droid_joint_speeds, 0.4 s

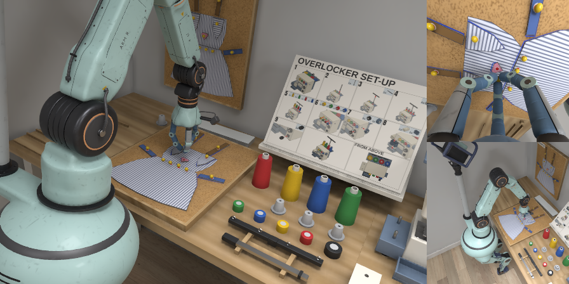R joints 3 19 127 1 26 -169, 360 -20 52, 0 0 -100, -97 25 0, 6, tips 0 -9 147, 10 5 146, -11 6 147. Torso joints 262. Base. Camera -525 -574 668, 78 40 -49, 50 -86 9

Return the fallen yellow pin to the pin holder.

[-0.11, -0.06, -0.02, -0.80, -0.31, 0.97, 1.00, 0.000, 0.000, 0.000, 0.000, 0.000, 0.000, 0.000, 0.000, 0.000, 0.000, 0.000, 0.000, 0.000]
